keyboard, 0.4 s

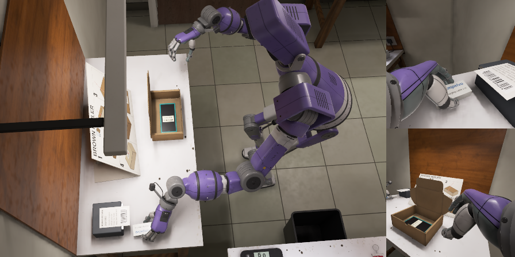R -13 1440 1026, -20 79 -58, -90 -38 -21, 49, tips 15 15 124, 21 79 125, 4 79 125, -12 80 122. L -142 1594 323, -56 82 -12, -4 12 99, 41, tips 15 -18 124, 23 -75 126, 6 -73 125, -10 -42 58. Base. Camera 1614, 2 90 43, 100 -3 0

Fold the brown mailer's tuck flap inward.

R> a38 r26 s25 k1 q11 j4 index 0 1 0 L> d27 r30 w47 e10 x15 ring 0 -1 -3
